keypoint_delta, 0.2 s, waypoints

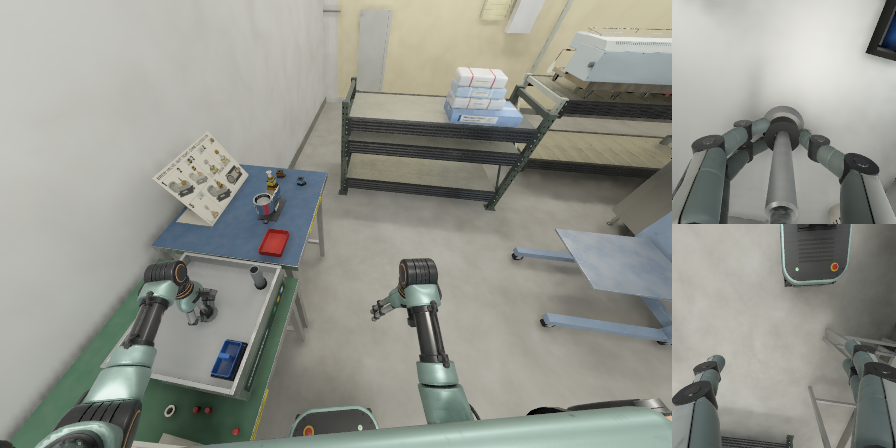R 191 707 277, 0 100 0, -100 0 -7, 126, tips 0 -75 146, 12 74 147, -12 74 147. L -435 759 303, 1 100 0, 2 0 -100, 29, tips 0 23 145, 12 -23 146, -12 -23 146. Base. Camera 1661, 0 74 68, 100 0 0

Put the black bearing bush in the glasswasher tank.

R500500500 L500501500500500514500500485t500488496i500510497m500511497 B500500500
